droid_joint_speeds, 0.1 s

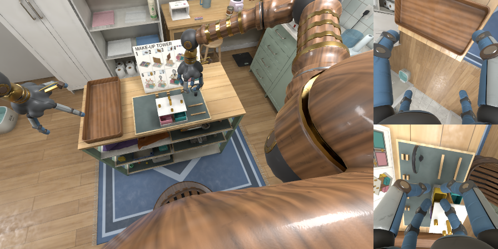R joints 49 95 -117 102 92 -64 -83, 632 -294 1039, -2 0 -100, -69 72 1, 38, tips 0 -29 179, 28 0 179, 0 28 178, -28 0 179. L joints 69 70 -86 119 56 -89 101, 665 352 1161, 40 3 -91, -52 -81 -26, 195, tips 0 110 179, 110 0 179, 0 -110 179, -110 0 179. Torso joints 497. Camera 63 -25 1727, 44 -19 -88, -40 -91 -1

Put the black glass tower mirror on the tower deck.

[0.23, -0.07, -0.09, -0.08, -0.49, 0.39, 0.30, 0.81, 0.000, 0.000, 0.000, 0.000, 0.000, 0.000, 0.000, 0.000, 0.000, 0.000, 0.000, 0.000, -0.01, 0.01, 0.01, -0.01, 0.01, -0.01, 0.00, 0.00, 0.000, 0.000, 0.000, 0.000, 0.000, 0.000, 0.000, 0.000, 0.000, 0.000, 0.000, 0.000, -0.005]
